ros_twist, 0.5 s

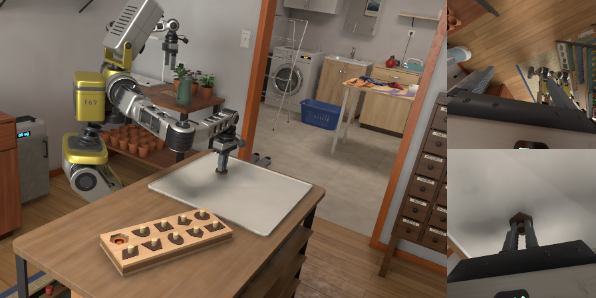R 410 -328 45, 0 0 -100, -83 -56 0, 14. L 377 437 289, 0 0 -100, 0 -100 0, 110. Base. Camera -205 -1641 690, 39 84 -36, 92 -37 13

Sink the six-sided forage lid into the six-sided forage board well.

right_twist: {linear: {x: -0.092, y: -0.084, z: 0.090}, angular: {x: 0.01, y: 0.00, z: -0.16}}
right_gripper: {position: 0.000}
left_twist: {linear: {x: 0.000, y: 0.000, z: 0.000}, angular: {x: 0.00, y: 0.00, z: 0.00}}
left_gripper: {position: 0.110}
cmd_vel: {linear: {x: 0.000, y: 0.000}, angular: {z: 0.000}}
